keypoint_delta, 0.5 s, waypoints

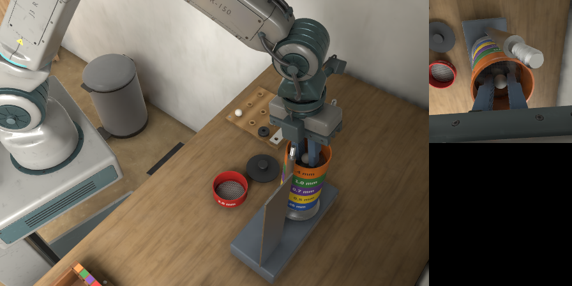R 135 600 427, 14 98 -13, 75 -19 -63, 18. Base. Camera 822, -4 79 61, 100 5 0

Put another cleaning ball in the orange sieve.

R500500500488502510511497490 B500500500
